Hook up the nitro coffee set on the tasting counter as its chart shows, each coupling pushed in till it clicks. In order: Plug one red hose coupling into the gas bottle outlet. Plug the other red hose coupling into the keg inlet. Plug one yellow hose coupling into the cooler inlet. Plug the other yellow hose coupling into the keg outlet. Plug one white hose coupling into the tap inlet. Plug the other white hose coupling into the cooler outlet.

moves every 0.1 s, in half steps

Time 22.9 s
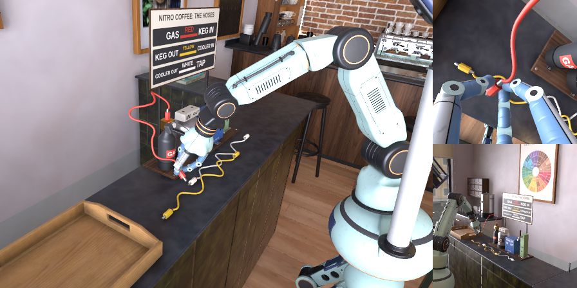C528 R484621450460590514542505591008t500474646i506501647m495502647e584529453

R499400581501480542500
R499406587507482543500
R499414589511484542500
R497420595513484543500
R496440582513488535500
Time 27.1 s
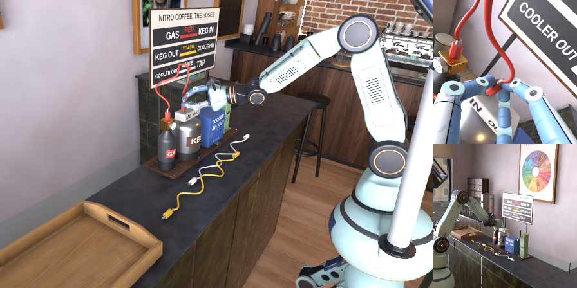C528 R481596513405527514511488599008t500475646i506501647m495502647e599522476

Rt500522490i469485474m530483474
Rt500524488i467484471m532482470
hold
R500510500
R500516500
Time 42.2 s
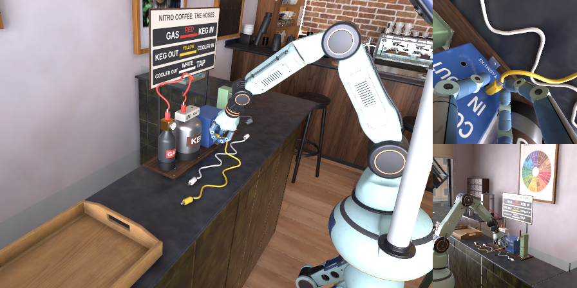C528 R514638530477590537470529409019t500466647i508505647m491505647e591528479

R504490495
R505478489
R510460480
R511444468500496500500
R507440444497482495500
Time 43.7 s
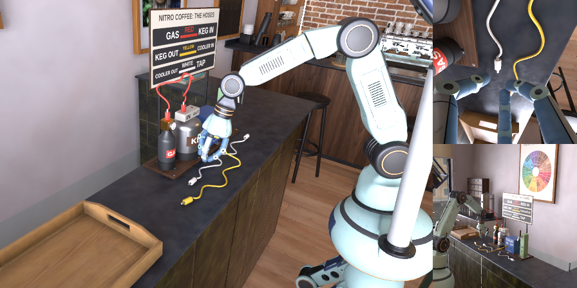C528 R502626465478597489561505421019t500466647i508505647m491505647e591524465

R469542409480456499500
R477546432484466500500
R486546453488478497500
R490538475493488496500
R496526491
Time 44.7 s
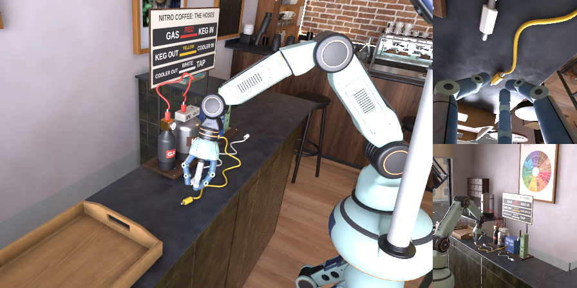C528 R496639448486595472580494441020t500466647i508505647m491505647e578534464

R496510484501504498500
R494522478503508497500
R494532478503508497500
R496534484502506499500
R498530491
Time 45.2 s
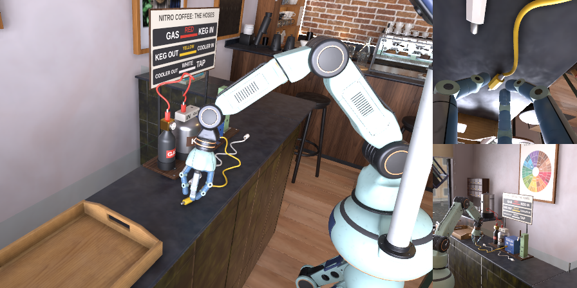C528 R495646443487596474576493436020t500466647i508505647m491505647e575537461

R499524496500502500500
R499514498
R500506500
hold
hold
Rt500506500i496497500m505497500
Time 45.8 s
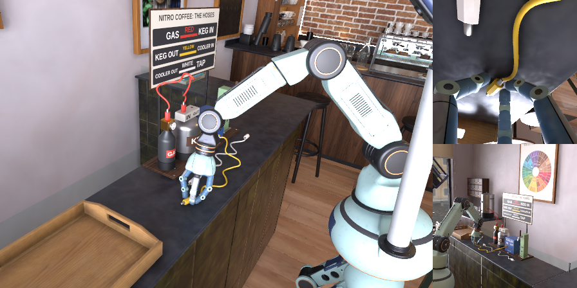C528 R495649443486596474576494435019t500466647i508505647m491505647e573538461

R500504500
Rt500506500i496498500
Rt500506500
Rt500506500
Rt500505498i492496496m509496495
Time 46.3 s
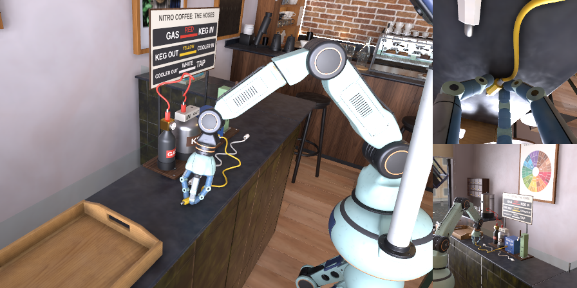C528 R495649443486596475576494435012t500473647i506503648m493503648e573538461

Rt500514494i480489487m521489486
Rt500523488i471484475m530483474
Rt500525487i469483471m533482470
Rt500525487i468483471
Rt500522489i471485475m530484474
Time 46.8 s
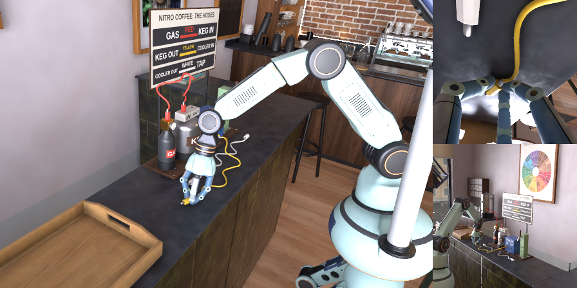C528 R495649443487596474576493435008t500475646i505501647m494502647e573538461

Rt500524488i469483472m533483471
R500498500
R502488501
R506470502502498499500t500519492i474486480m527486479
R519444505515490498500t500517493i476488482m525487481
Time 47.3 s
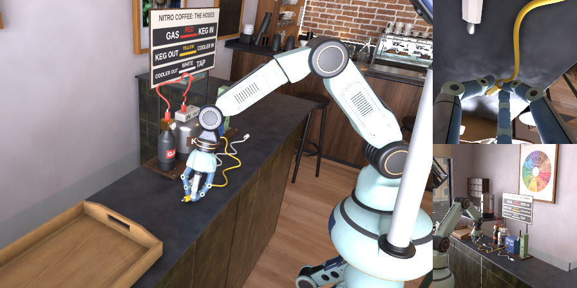C528 R496644443488596476577494437008t500475646i505502647m494502647e575537461

R533420507528480497500
R548404513538472498500t500519492i475487480m527486479
R558394522547466496500t500521490i472485476m529484476
R560392531553462496500t500523489i470484473m532483473
R554398538555462496500t500525488i469483472m533482471
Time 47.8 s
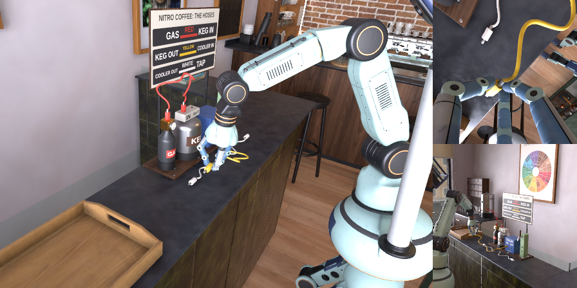C528 R510618450491599513592513464008t500475646i505501647m495502647e592523456

R543406547555464494500
R530412556555464494500
R515422566555462494500
R504432576555462494500t500524488
R487442586555462494500
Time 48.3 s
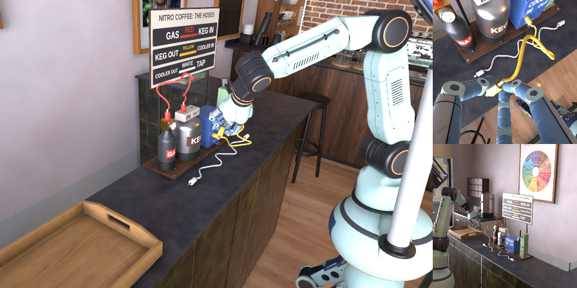C528 R515596469483581555598517506007t500475646i505501647m495502647e604517455

R472450594555462496500
R458462600555462496500
R446472606553464496500
R436480607551464497500
R432490606548466499500
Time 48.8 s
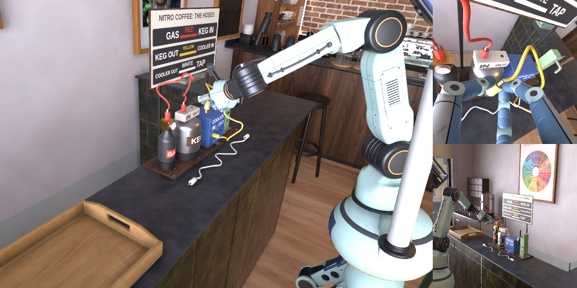C528 R501586498462550578590501543007t500475646i505501647m495502647e603518458

R433498600544468498500
R439504587538472498500
R449510571532476498500
R460514555525482499500
R474514534515490500500
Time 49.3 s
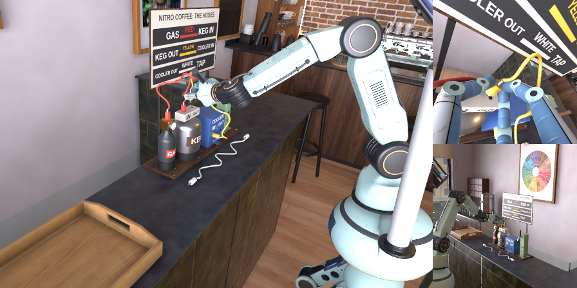C528 R487587518447528580580484558007t500475646i505501647m495502647e593523464

R486514519
R495508509
hold
hold
hold
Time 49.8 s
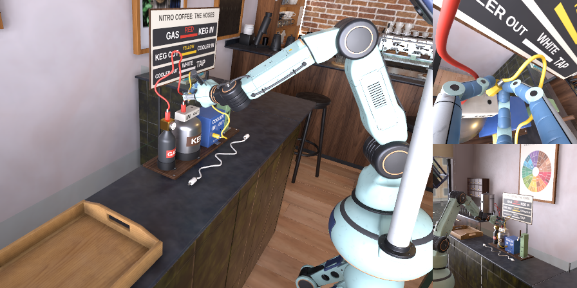C528 R486588519446527580579484559007t500475646i505501647m495502647e592524465

hold
hold
hold
hold
hold
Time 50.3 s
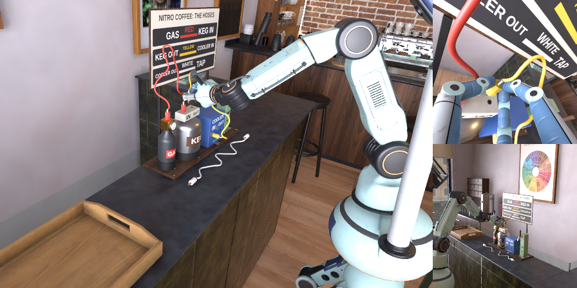C528 R486588519446527580579484559007t500475646i505501647m495502647e592524465

hold
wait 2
R503504505
R506508510
R511512513499500502500
R514514516
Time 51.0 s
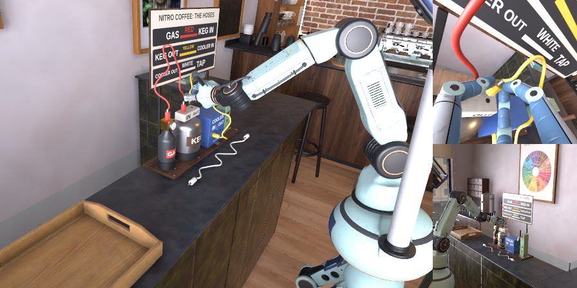C528 R487590521446527580579485559007t500475646i505501647m495502647e592524465

R511514513
R506512508t500519491i474486479m527486478
R503514503t500517493i476488482m525487481
R502514501
R500516500
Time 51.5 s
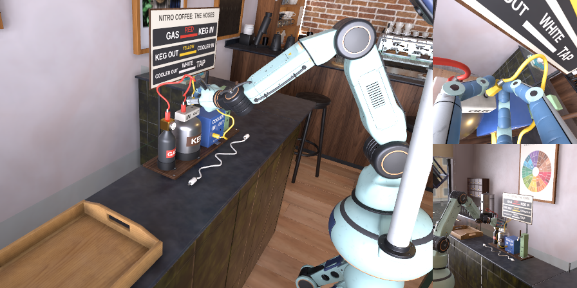C528 R489594523446527580579485559008t500475646i505502647m494502647e591524466

R500514500
R500510500t500519492i475487480m526486479
Rt500521490i472485476m529484476
Rt500523489i469484473m531483473
Rt500525488i468483471m532482471
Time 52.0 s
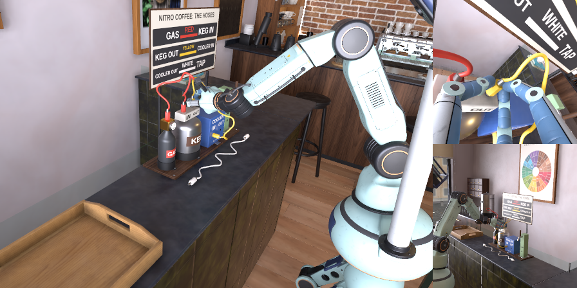C528 R489595523446526580579485559008t500475646i505502647m495502647e590525466

hold
R498510501
R498518501t500524488
R500520500
R500522500
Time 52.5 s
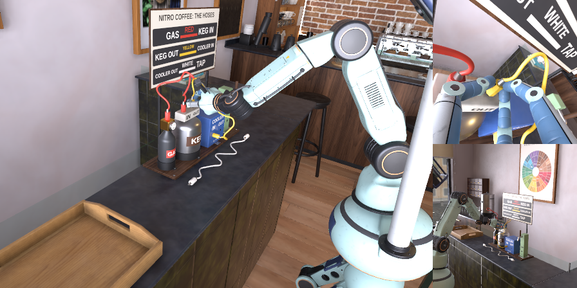C528 R489596523445526580579486559007t500476646i505502647m495502647e590526466

R498526501
R498526501
R499520502
hold
R499516502
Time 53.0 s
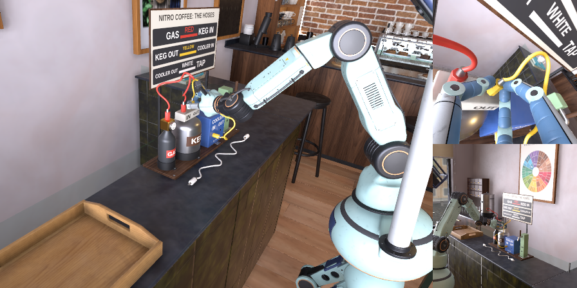C528 R489597523445525580580486559007t500476646i506502647m496502647e589526466

R498510501
R497504503
R499500504
R499498502
hold
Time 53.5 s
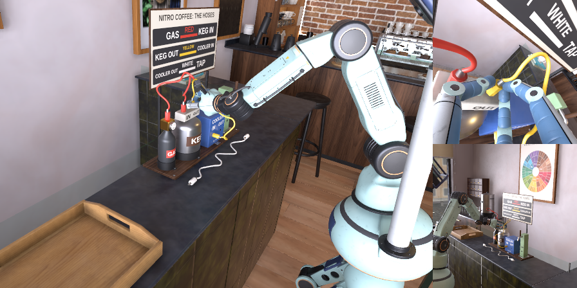C528 R489597523446526580579485559007t500475646i505501647m495502647e589526466

hold
Rt500499499i490496493m511495492
Rt500486500i504504500m496503500
Rt500487499
Rt500486499m498503500
Rt500495500
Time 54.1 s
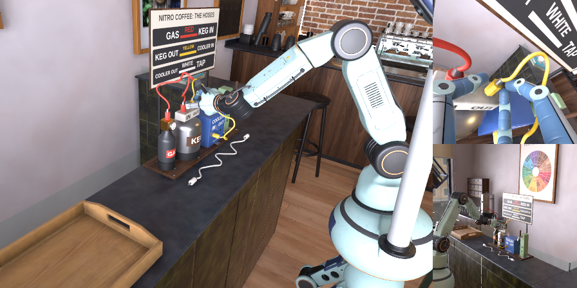C528 R489597523446526580579485559021t500463644i509505647m492505647e590525467

R496502499t500500502
Rt500506503
Rt500511502
Rt500513501
Rt500505500
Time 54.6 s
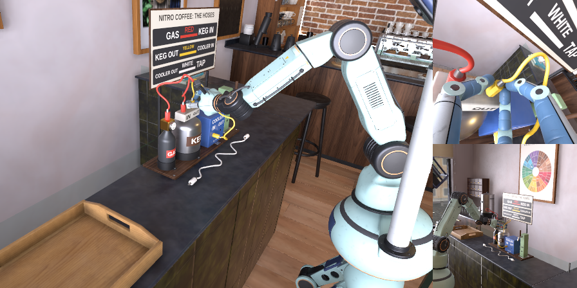C528 R489597523445526580579485559015t500474648i509506647m492505647e589526466

Rt500495499
Rt500492497
Rt500492496
Rt500495499
R504498495t500496502
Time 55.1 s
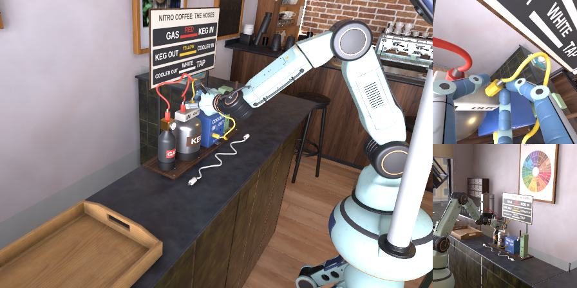C528 R489597523446526580579485559020t500466644i509505647m492505647e589526467

R508498488t500498504
R518496474t500501504
R529492454t500502501
R532488434t500502499
R530486419
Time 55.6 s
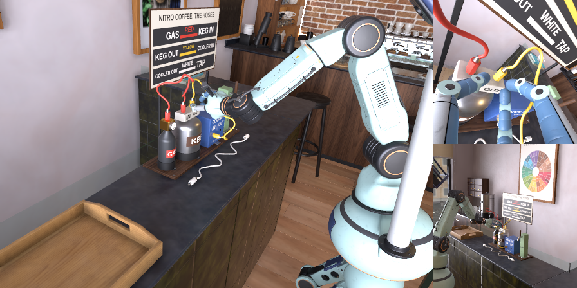C528 R495595511445526579579485559020t500466647i509505647m492505647e594522463

R524488421493504504500t500500499
R517492438481508516500
R516500463472516526500
R522504487464522532500
R529506500459526536500
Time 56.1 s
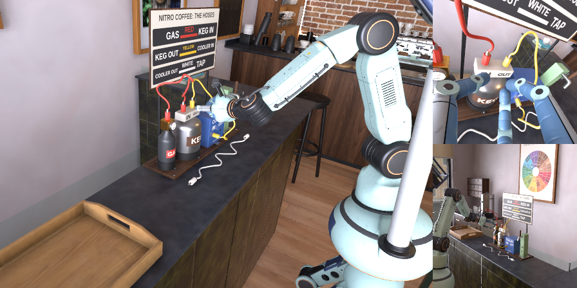C528 R501594500449534579586516548020t500466647i509505647m492505647e599519459

R535510508459530536500
R536512512459532535500
R536512514462532533500
R539512517464534534500
R538516519464538534500
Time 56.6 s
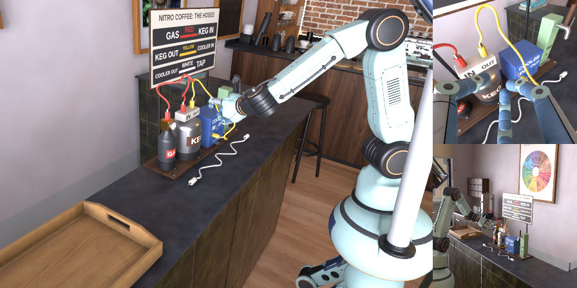C528 R512598503460547579582556509020t500466647i509505647m492505647e605517460

R538516521466540534500
R535516522468540535500
R535516524470540533500
R532516525471542531500
R532516527473544532500
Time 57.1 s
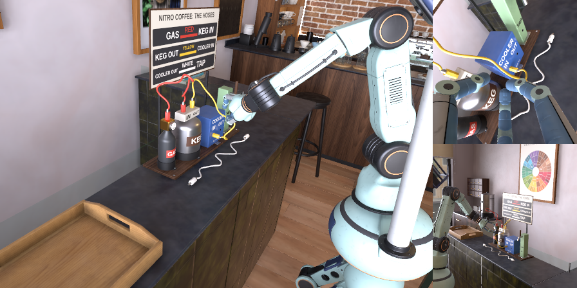C528 R522603510472559576553575461020t500466647i509505647m492505647e609515462

R532518527475546532500
R529518529475546531500
R527518530477546531500
R525518532479548532500
R522518533481548532500
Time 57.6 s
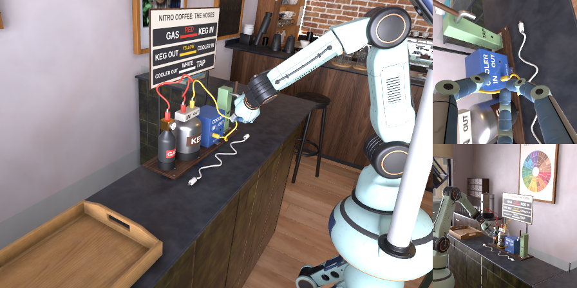C528 R530609518486568572504573431020t500466647i509505647m492505647e610515464

R520520534481550530500
R520520534481550530500
R520520534483550531500
R517520536486550529500
R515520537486550529500
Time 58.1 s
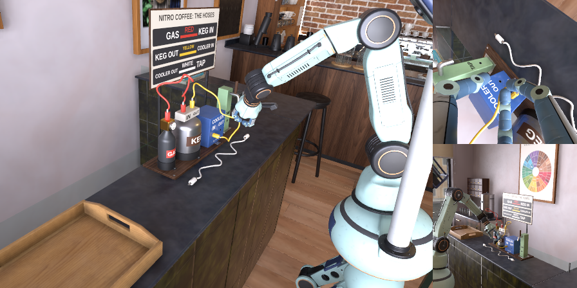C528 R536615527497577564451555432020t500466647i509505647m492505647e607517468

R515520537488550530500
R514522539490552528500
R512524539490554528500
R510522540490554528500
R510524540490552528500
